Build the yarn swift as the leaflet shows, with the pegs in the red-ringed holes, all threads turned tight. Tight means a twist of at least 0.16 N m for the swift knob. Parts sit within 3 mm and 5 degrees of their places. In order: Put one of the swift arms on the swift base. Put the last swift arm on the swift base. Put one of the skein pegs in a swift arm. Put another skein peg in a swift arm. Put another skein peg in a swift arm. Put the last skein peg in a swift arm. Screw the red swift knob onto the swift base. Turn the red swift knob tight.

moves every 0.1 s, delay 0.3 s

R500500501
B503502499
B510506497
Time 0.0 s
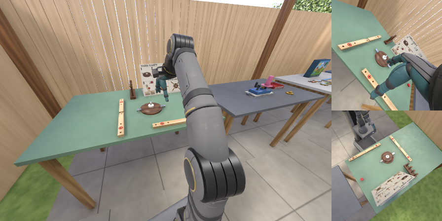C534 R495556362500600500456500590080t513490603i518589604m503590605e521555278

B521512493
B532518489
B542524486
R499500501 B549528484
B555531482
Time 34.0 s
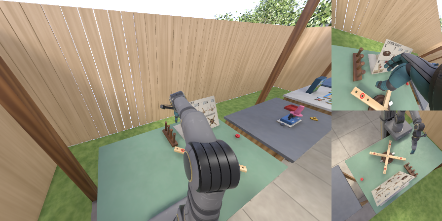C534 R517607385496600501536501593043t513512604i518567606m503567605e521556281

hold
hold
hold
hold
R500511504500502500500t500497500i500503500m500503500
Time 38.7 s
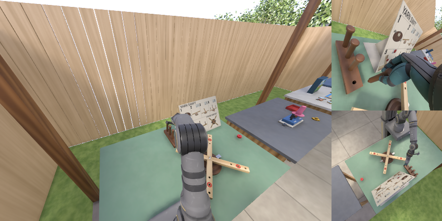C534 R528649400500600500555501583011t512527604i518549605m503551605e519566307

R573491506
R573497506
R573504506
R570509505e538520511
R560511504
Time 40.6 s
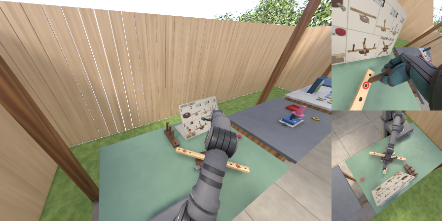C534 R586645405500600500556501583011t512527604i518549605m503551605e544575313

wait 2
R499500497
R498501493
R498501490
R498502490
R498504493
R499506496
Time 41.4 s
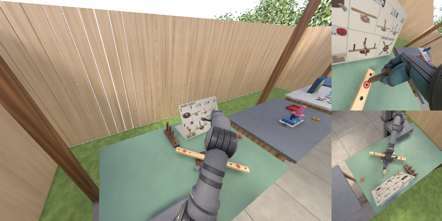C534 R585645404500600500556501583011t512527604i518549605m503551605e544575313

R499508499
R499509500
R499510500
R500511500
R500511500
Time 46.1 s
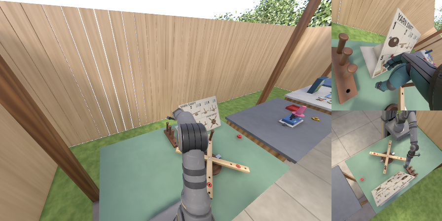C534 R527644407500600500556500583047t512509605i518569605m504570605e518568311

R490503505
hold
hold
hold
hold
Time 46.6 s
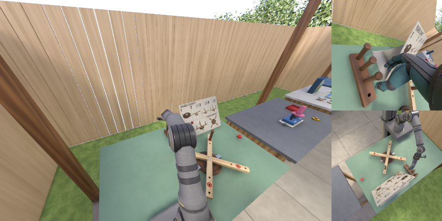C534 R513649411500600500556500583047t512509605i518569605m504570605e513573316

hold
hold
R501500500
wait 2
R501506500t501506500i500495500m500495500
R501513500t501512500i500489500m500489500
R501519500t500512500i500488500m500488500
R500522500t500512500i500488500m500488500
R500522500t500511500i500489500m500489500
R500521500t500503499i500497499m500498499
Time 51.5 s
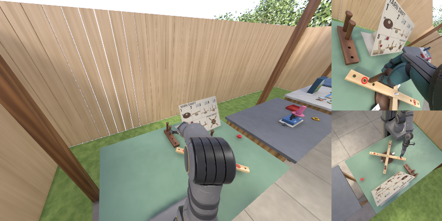C534 R534644375500600500556500583010t512528604i518550605m503551604e521556285

R499508501
R500510500t500510497i499495498m501494497
R500511500
R500512500
R500511500
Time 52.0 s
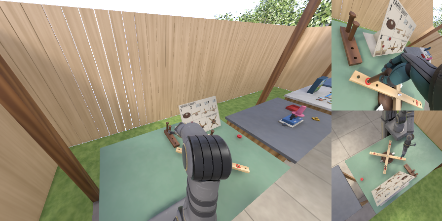C534 R531646376500600500556500583010t512528604i518550605m503551604e520557287

R500509500
hold
hold
hold
hold
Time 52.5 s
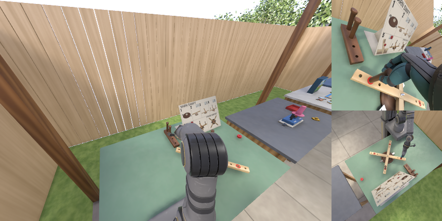C534 R531651376500600500556500583010t512528604i518550605m503551604e520557289

R500499501t500508498i500496499m501495498
R500498501t500503499i500499499m500498499
Rt500499500i500501500m500501500
R500497501t500499500i500501500m500501500
Rt500498500i500502500m500502500
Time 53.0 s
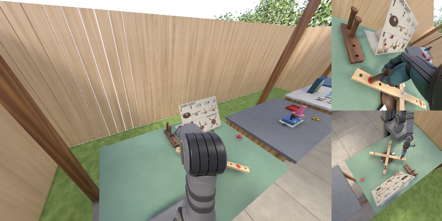C534 R531651376500600500556500583010t512527604i518550605m503551604e520557289

Rt500498500i500503500m500502500
Rt500494500i500507500m500506500
Rt500492500i500509500m500508500
Ri500508501m500507501
hold
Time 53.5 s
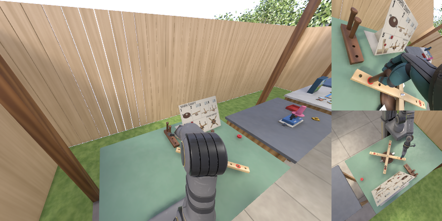C534 R531650376500600500556500583017t512524604i518553605m503554604e520557289

Rt501498500
Rm500501500
hold
hold
hold
hold
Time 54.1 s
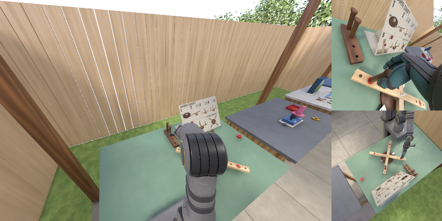C534 R531650376500600500556500583033t513517604i518562606m503562605e520557289

R501494500t500497500i500503499m500503500
R501487500t500492500i500507499m500507500
R500481500t500493500i500507500
R499478502
R495476508
R490475517
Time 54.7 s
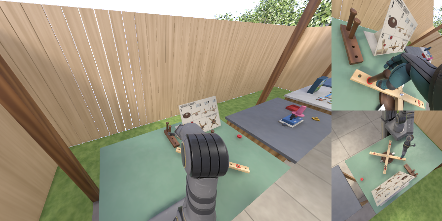C534 R531649376500600500556500583042t513512604i518567605m503567605e520557288

R481476532
R473478547
R469484559
R468491566
R469502568
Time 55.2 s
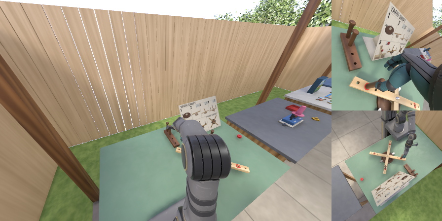C534 R528639381500600500556500583047t513509604i518570605m503569605e520557287

R470513568501500500500e488537560
R470524565
R472531560
R476532550
R480528538
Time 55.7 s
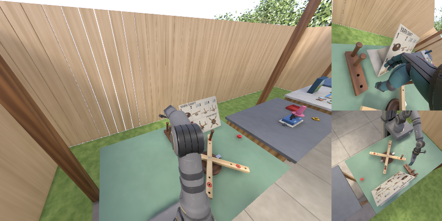C534 R516638405500600499556501583047t513509604i518570605m503569605e515565306

R487519524
hold
R498504505
hold
hold
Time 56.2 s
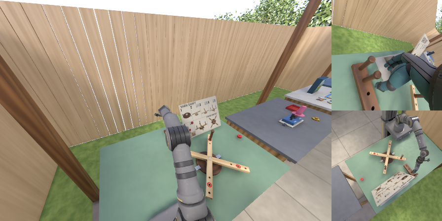C534 R508648421500600500556500583047t513509604i518570605m503569605e511582323

hold
R500506500t500506500i500495500m500495500
R500513500t500512500i500489500m500489500
R500519500t500512500i500488500m500488500
R500522500t500511500i500487500m500488500
R500522500t500510500i500489500m500489500
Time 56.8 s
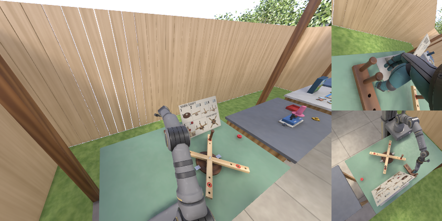C534 R507650422500600500556500583042t513512604i518567606m503567605e510583324

R500522499t500508500i500494500m500495500
R500516499t500500499i499498499m501500499
Rt500502498i499496498m501500499
Rt501507497i499493497m500498499
Ri500494498
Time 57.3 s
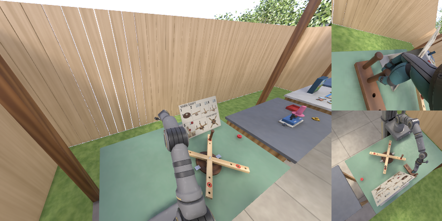C534 R507658422500600500556500583013t513526605i518552606m503552605e509586325

Rt500504500i500497500
Rt500505499i500496499
Rt500506499
Rt501507498i500494498m500497499
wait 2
R501494501
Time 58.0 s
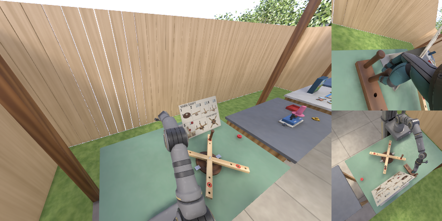C534 R507659422500600500556500583012t513526604i518550605m503551605e509586326

R501488500
R503481499
R507479495
R519479486
R533482476
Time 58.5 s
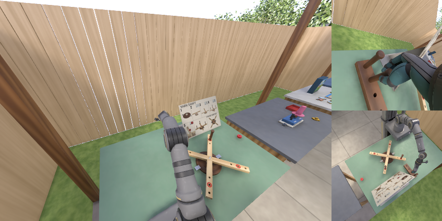C534 R507658422500600500556500583011t513527604i518549605m503551605e509586326

R547484467
R556486460
R560487457t500508498m501497499
R562488455t500509497i499494498m501496498
R562488455t500511497i499493498
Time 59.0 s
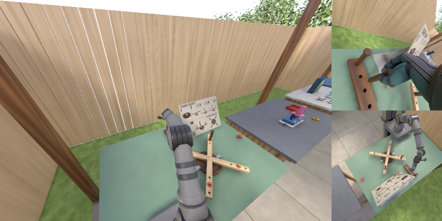C534 R515651417500600501556500583011t513527604i518549605m503551605e513577320

R562488455
R561487455t501510497
R561486455
R561485456
R562485456
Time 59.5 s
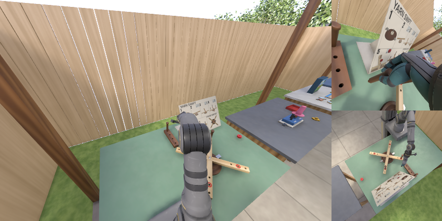C534 R538646400500600501556500583010t512527604i518549605m503551604e521565306

R562486456
R562487456
R562490456
R562492455
R562497455
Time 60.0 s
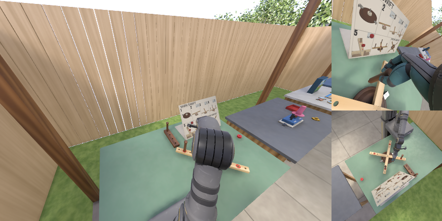C534 R562641384500600501556500583010t512527604i518549605m503551604e528559294

R562500455
R562504455
R562507455
R561510456
R559511458
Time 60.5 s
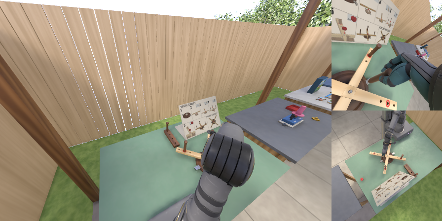C534 R586638367499600501556500583010t512527604i518549605m503551604e532557286

R551511464e528507495
R541510471
R526507481
R514504490t501506498i499496498m500496499
hold
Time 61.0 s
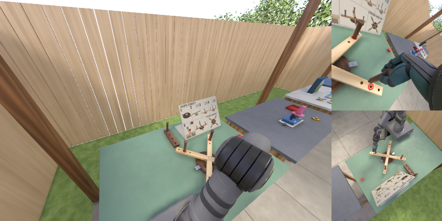C534 R608642351499600500556500583010t512527604i518549605m503551604e541559285

hold
Rm501497499
hold
hold
hold
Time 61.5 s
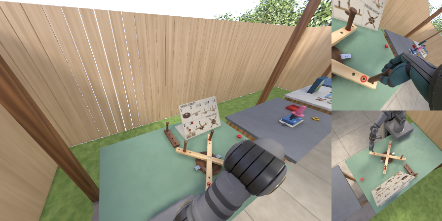C534 R615644346500600500556500583011t513526604i518549604m503551605e546561284

R498500501
hold
hold
R499499501
hold
hold
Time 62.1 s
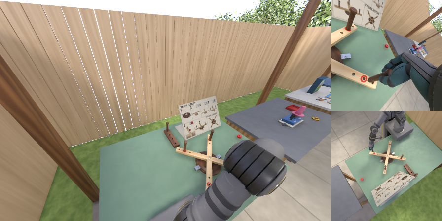C534 R615644346500600500556500583011t513526604i517549604m504551605e545561284

R497500503
R494501505
R491502507
R491503507
R493505505
R496507503
R498508502
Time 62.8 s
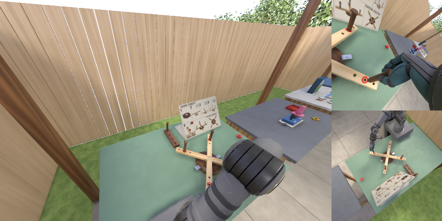C534 R614644347500600500556500583011t513526604i517549604m504551605e545560284

R499509501
R499510501
R499512500
R499512501
R500512501
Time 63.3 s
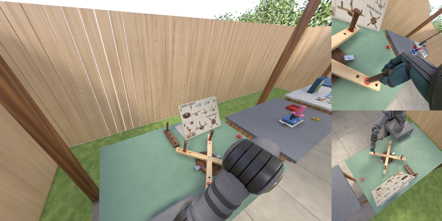C534 R612647348500600500556500583011t513526604i517549604m504551605e545561284

R500508501
hold
hold
hold
hold
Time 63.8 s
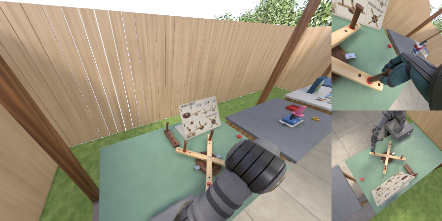C534 R612651348500600500556500583011t513526604i517549604m504551605e547562285

Rt501504499i500498500m500498499
R500498501t500499500i500499500m500499500
Ri500501500m500501500
R500497501t500498500i500502500m500502500
Rt500498500i500503500m500503500
Rt500498500i500503500m500503500
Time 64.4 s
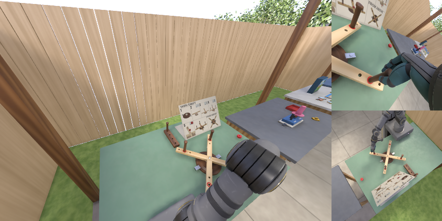C534 R612652348500600500556500583012t513525604i518549605m504551605e548562285

Rt500492500i500510500m500509500
Rt500494500
Ri500508500m500507500
Rt500498500
R499499500t500498500i500503500m500502500
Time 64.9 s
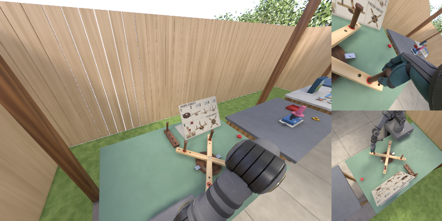C534 R612651348500600500556500583021t513521604i518554605m504556605e547562285

R499493500t500492500i500507500m500507500
R499487500i500507500
R499481501
R498479502
R490481508
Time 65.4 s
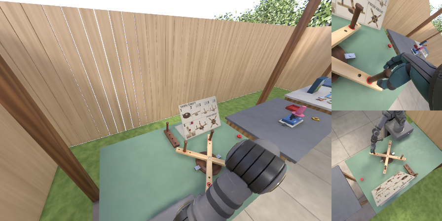C534 R612651348500600500556500583037t512515604i518564605m504564605e547562285

R480484516500499500500
R464489527500498500500
R452492536500497500500
R443495542500496500500
R439497546500496500500
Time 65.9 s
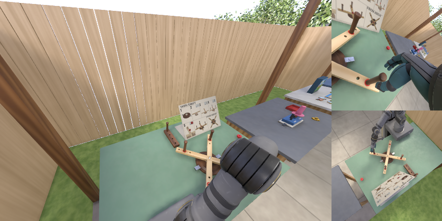C534 R610644349500600500556500583047t512509604i518569605m504569605e543560284

R437498547500496500500
R437499547500496500500
R436499547500495500500
R436499547500495500500
R436500547500495500500
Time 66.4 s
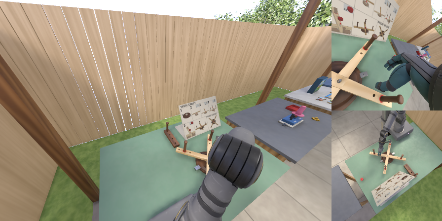C534 R590642364500600500552500585047t512509604i518569605m504569605e535558287

R436500546500495500500
R436500546500495500500
R437499546501494500500
R436499545501491500500
R436499545501488500500
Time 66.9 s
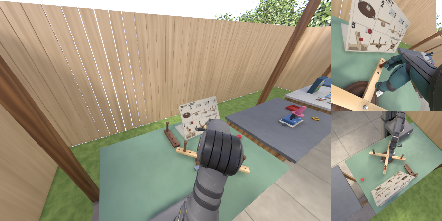C534 R566642381500600500546500589047t512509604i518569605m504569605e530559293

R437499547500487501500
R439500549500487501500
R441502551500489501500
R442504551500491500500e490528538
R442506552501492500500
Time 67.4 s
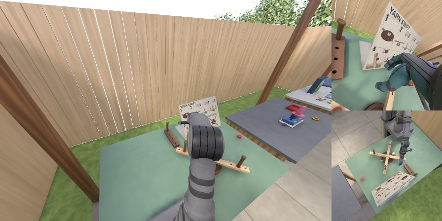C534 R542641398501600500535500594047t512509604i518569605m504569605e525563302

R442507552501493500500
R443510551501494500500
R445512549501494500500
R454516541501495500500
R465517532
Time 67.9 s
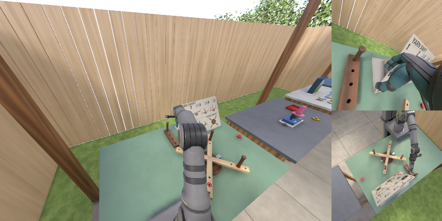C534 R520642418500600500523500597047t512509604i518569605m504569605e521573317

R479514520
hold
hold
hold
hold
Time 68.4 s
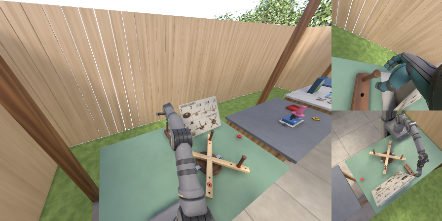C534 R503648432500600500518500598047t512509604i518569605m504569605e514592329

hold
hold
hold
R501499499
hold
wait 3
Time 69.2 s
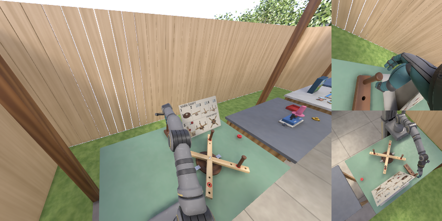C534 R502649434500600500517500598047t512509604i518569605m504569605e513593330

R500506500t500507500i500494500m500495500
R500513500t500513500i500489500m500489500
R500519500i500488500m500488500
R500522500t500510500i500489500m500488500
R500522500t500509500i500489500m500489500
R500521499t500508500i500496500m500495500
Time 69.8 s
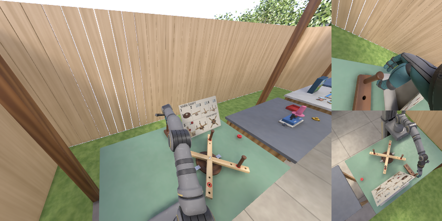C534 R502651433500600500518500598032t512517604i518562605m504562605e513593330

R500516499t500499500i500499500m500500499
Rt501504499i500496499m500498499
Rt501508497i499492497m500496498
Rt501512496i499491497m500494498
Rt501509497i500494498m500496499
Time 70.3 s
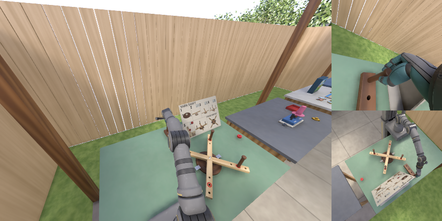C534 R502658433500600500517500598015t512525604i518553605m504553605e513595331

Rt501507498i500496499m500498500
hold
hold
Rm500497499
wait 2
R500493500
R500487500
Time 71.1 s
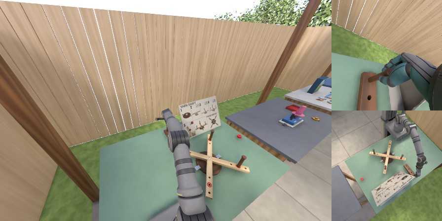C534 R502659433500600500517499598011t513527604i518551605m503550605e513595331

R501480497
R502476491t500507498i500494498
R505473476500499500500
R507472458
R510471442
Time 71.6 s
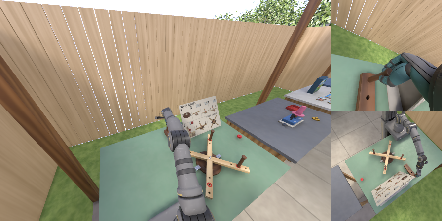C534 R502656433500600500518500598011t513527604i518551605m503550605e513594331

R511472431t500508498m500496499
R513473426t500510497i499493498
R513474424t500511497m501496498
R513475425t501511497m501496498
R512476427t501512497i499492498m501495498
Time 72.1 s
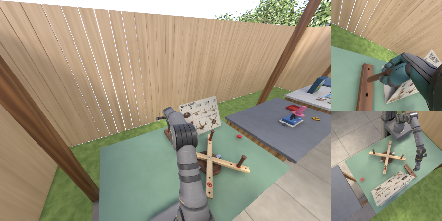C534 R505645416500600501517499599011t513527604i518550605m503550605e515575318

R511479437
R508484449
R505490468
R503495483
hold
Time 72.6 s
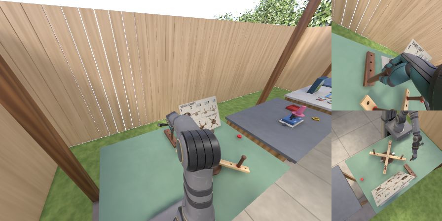C534 R510636389500600501517499599011t512527604i517550605m504550605e518559293

hold
hold
hold
hold
B494499500
B485499500
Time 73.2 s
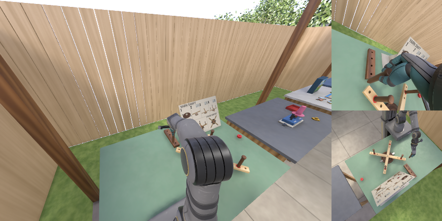C534 R511634383500600500517499599011t512527604i517550605m504550605e520556285

B473498500
R501498498 B463497500
B452496500
B444495500
B437494500
B433494500
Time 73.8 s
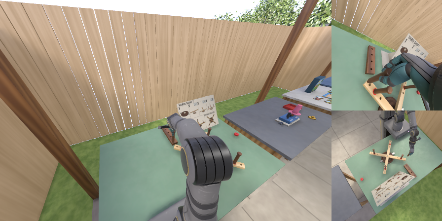C534 R511634382500600500517500599011t512527604i517550605m504550605e520556284

B429494500
B427494500
B428494500
B431494500
B435495500
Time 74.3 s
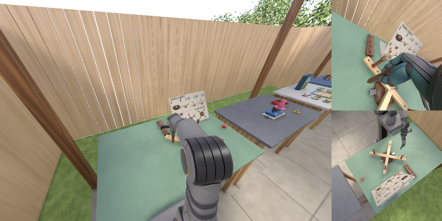C534 R511634383500600500517500599011t512527604i517550605m504550605e520556285

B440495500
B448496500
B458496500
B468497500
B479498500
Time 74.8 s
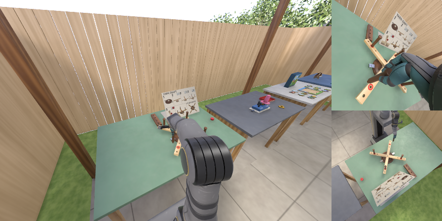C534 R511634383500600500517499599011t512527604i517550605m504550605e519556285

B490499500
hold
hold
hold
hold
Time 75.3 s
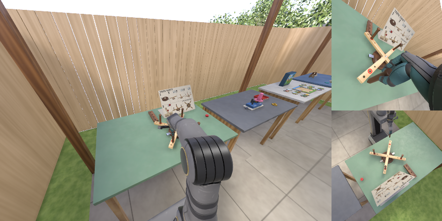C534 R511634383500600501517499599011t512527604i517550605m504550605e519556286

hold
hold
R502505510
R503511521
R505519536
R507525545
